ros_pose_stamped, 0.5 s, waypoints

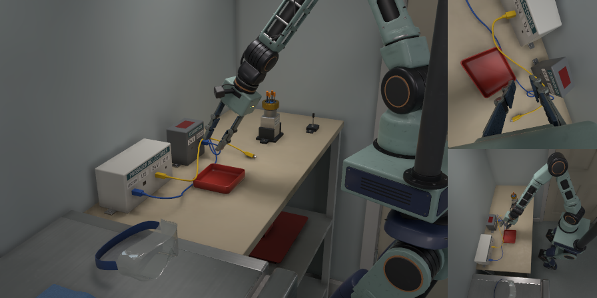R 509 163 107, 45 16 -88, 88 11 47, 38. Base. Camera -446 1107 652, 64 -66 -40, -72 -69 -2
pose: {position: {x: 0.5088, y: 0.1634, z: 0.1074}, orientation: {x: 0.633, y: 0.733, z: 0.215, w: 0.123}}
gripper: {position: 0.0383}
base: {forward: 0.0000, left: 0.0000, turn_left: 0.000}

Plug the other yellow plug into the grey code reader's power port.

pose: {position: {x: 0.5091, y: 0.0833, z: 0.1056}, orientation: {x: 0.374, y: 0.901, z: 0.151, w: 0.156}}
